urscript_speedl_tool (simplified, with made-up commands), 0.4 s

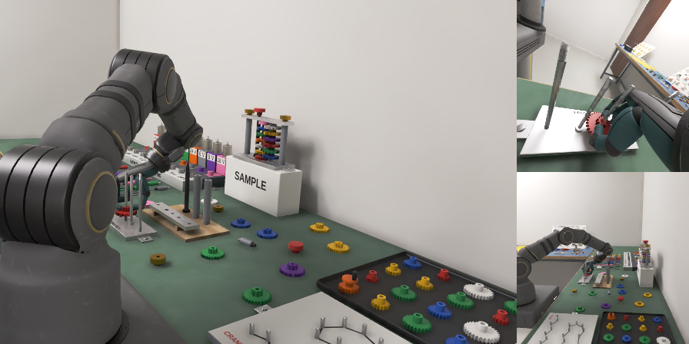R -261 304 895, -2 95 -30, -99 -6 -11, 6, tips 15 26 90, 15 51 92, 5 37 57. Base. Camera 333, 1 22 98, 100 -7 0

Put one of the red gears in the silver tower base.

speedl(in_tool([-0.008, -0.002, 0.025, 0.01, 0.00, -0.02]), a=5)
rq_move(244)
set_thumb([-0.001, -0.003, 0.001])
set_index([-0.002, 0.004, 0.001])
set_middle([0.000, 0.000, 0.000])
set_base([0.000, 0.000, 0.000])
